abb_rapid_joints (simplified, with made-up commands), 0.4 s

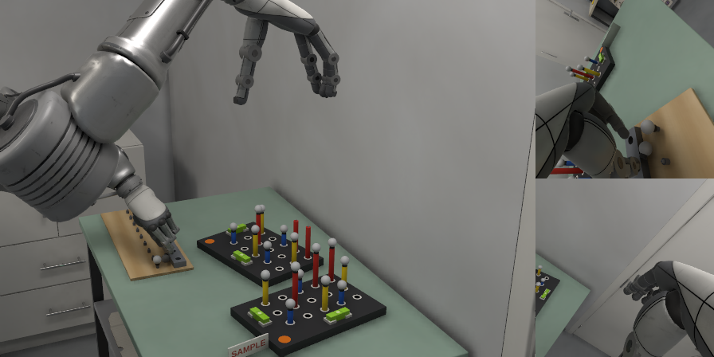R joints 65 91 -20 93 -91 96 -159, 538 -426 564, 0 0 -100, 100 0 0, 104, tips 9 -10 133, 25 112 135, 7 113 135, -11 113 131. L joints 30 63 -68 126 23 -38 3, 522 194 52, 40 11 -91, -27 96 0, 16, tips 15 -28 134, 16 -73 136, 7 -47 80, -11 -44 71. Torso joints 831. Base. Camera 148 -1282 792, 37 86 -36, 92 -40 0
T_ROB_R: MoveAbsJ [64.6,90.6,-19.7,93.1,-90.9,95.8,-159.2], v10, fine, tool0;
T_ROB_R: g_MoveTo 103.7;
T_ROB_R: Set_thumb [8.8,-10.0,133.1];
T_ROB_R: Set_index [24.9,112.2,134.9];
T_ROB_R: Set_middle [6.5,112.7,135.3];
T_ROB_R: Set_ring [-11.4,113.1,131.3];
T_ROB_L: MoveAbsJ [30.2,63.5,-67.9,125.8,23.3,-38.0,3.0], v10, fine, tool0;
T_ROB_L: g_MoveTo 15.5;
T_ROB_L: Set_thumb [14.9,-28.3,134.3];
T_ROB_L: Set_index [16.3,-73.0,135.5];
T_ROB_L: Set_middle [6.9,-47.0,80.2];
T_ROB_L: Set_ring [-10.7,-43.5,71.0];
Set_torso [831.5];
Set_base [0.0,0.0,0.0];

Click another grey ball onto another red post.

T_ROB_L: MoveAbsJ [30.1,63.0,-68.2,125.1,23.3,-37.8,2.7], v20, fine, tool0;
T_ROB_L: g_MoveTo 15.6;
T_ROB_L: Set_thumb [14.3,-28.4,134.2];
T_ROB_L: Set_index [16.1,-73.3,135.5];
T_ROB_L: Set_middle [6.8,-47.2,79.5];
T_ROB_L: Set_ring [-10.7,-44.0,70.6];
